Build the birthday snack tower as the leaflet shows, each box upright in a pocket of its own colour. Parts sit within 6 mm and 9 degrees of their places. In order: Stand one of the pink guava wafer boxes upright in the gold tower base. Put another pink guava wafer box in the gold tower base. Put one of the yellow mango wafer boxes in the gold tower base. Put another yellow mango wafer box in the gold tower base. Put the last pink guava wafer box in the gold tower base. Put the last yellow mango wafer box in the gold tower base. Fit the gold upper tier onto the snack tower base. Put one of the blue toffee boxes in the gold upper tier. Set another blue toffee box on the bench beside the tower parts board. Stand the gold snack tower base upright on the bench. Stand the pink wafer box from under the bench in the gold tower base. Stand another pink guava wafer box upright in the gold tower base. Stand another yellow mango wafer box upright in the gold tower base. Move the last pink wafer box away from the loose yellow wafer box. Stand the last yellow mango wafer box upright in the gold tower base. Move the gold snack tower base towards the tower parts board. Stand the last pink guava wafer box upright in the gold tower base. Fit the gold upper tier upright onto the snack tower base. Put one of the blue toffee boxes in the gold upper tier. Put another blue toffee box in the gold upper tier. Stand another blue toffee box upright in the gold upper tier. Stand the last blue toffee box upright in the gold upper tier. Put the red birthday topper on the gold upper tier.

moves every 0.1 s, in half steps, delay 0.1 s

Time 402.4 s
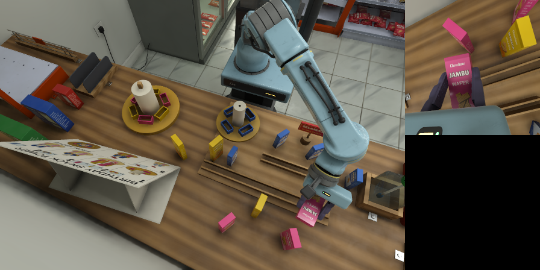C561 R551661285463578449419499559043e534594379

R471484559502538499500
R468486561502538499500
R468486561500538500500
R466488562501540502500
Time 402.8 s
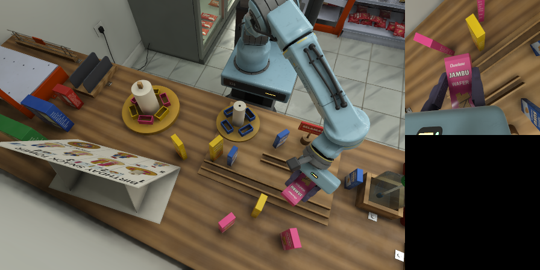C561 R544657298450578461439500579043e534587385

R467490559503538501500
R467492559500538500500
R466492557500538500500
R464492558502538499500
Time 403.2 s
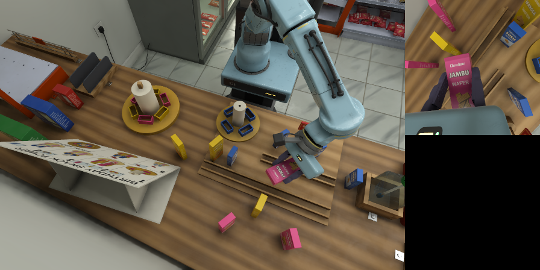C561 R537654311441577477464500593043e535582391

R462494559502538499500e487486520
R462496559500538500500e485488519
R464498558500538500500
R466498557500538500500
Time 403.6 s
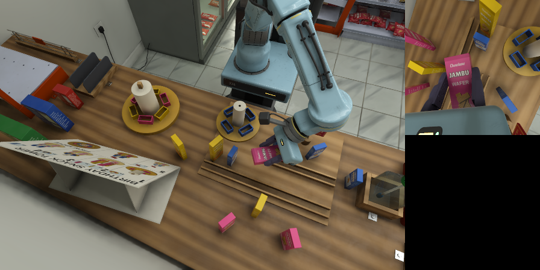C561 R528653324437577494491500600043e533578395

R463498556501538502500
R463500556503536501500
R463502556502536499500
R461502557500538500500
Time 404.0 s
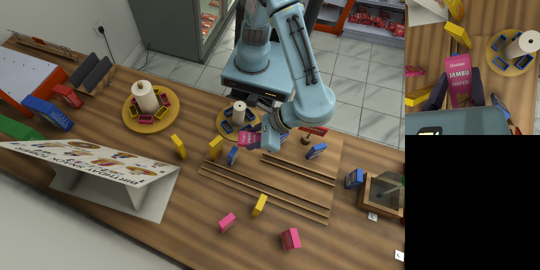C561 R521653337437577512519500598043e531575399

R462504554500538500500
R465506555500538500500
R464506554500536500500
R464508554500536500500
